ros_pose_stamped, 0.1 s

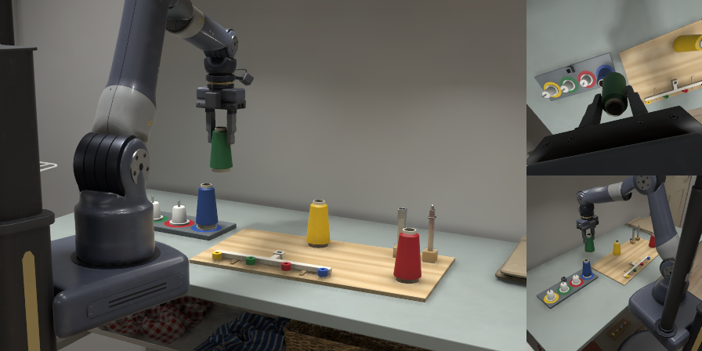R 508 172 240, 0 -1 -100, 22 -98 1, 43. Camera -758 -1106 544, 73 65 -21, 67 -74 0
pose: {position: {x: 0.5080, y: 0.1719, z: 0.2395}, orientation: {x: 0.994, y: 0.110, z: -0.002, w: 0.004}}
gripper: {position: 0.0433}

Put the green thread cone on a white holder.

pose: {position: {x: 0.4935, y: 0.2223, z: 0.2388}, orientation: {x: 0.994, y: 0.111, z: -0.002, w: 0.001}}
gripper: {position: 0.0375}
